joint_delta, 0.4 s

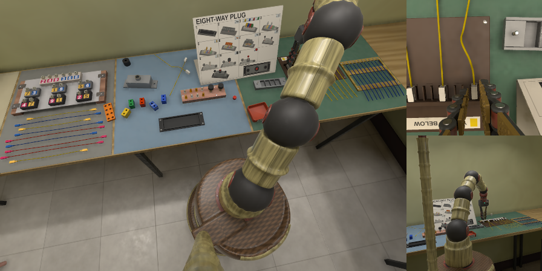R joints 54 36 19 59 0 66 -37, 461 -601 60, 0 0 -100, 29 96 0, 16. Torso joints 29. Base. Camera 29 155 737, 37 -20 -91, -47 -88 0

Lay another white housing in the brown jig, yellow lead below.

R498449493526506529575512 B500500500
